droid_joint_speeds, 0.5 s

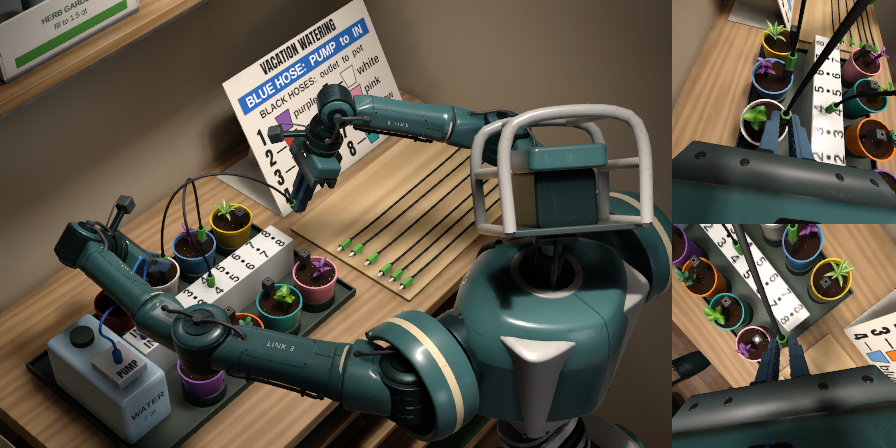R joints 89 6 -74 65 -93 85 -17, 554 57 185, 10 32 -94, 96 -26 1, 14. L joints 84 38 -81 32 -52 87 -89, 624 315 128, 12 -69 -71, -99 -17 0, 14. Torso joints 374. Base. Camera -611 866 1488, 57 -44 -69, -60 -80 1

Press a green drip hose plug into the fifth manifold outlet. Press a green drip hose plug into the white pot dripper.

[0.00, 0.00, 0.00, 0.00, 0.00, 0.00, 0.00, 1.00, 0.01, 0.00, -0.01, 0.00, -0.01, 0.00, 0.00, 0.74, 0.001, 0.000, 0.000, 0.000]
